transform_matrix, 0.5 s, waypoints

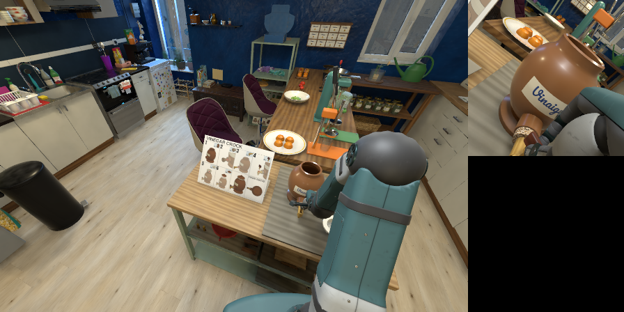R 509 -153 1003, 12 4 -99, 88 -46 9, 0, tips 23 40 124, 16 56 125, 6 45 63. Base. Camera 25 173 1724, 76 0 -65, 0 -100 0
matrix: 0.451 0.884 0.123 0.509 0.888 -0.458 0.040 -0.153 0.092 0.091 -0.992 1.003; gripper: 0.000; thumb: 0.023 0.040 0.124; index: 0.016 0.056 0.125; middle: 0.006 0.045 0.063
base: 0.000 0.000 0.000

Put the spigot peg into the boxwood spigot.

matrix: 0.450 0.883 0.132 0.509 0.888 -0.458 0.040 -0.153 0.096 0.099 -0.991 0.999; thumb: 0.020 0.056 0.117; index: 0.019 0.038 0.117
